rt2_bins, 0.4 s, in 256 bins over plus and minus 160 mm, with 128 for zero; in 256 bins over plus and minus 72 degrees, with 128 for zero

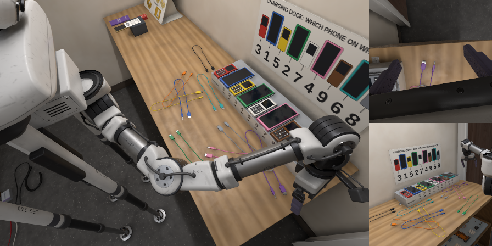R 674 -532 169, -6 -31 -95, -98 -16 12, 110. Base. Camera 383 -518 737, 15 55 -82, 89 -44 -13

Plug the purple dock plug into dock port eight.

0 140 156 142 146 121 104 0 128 128 128
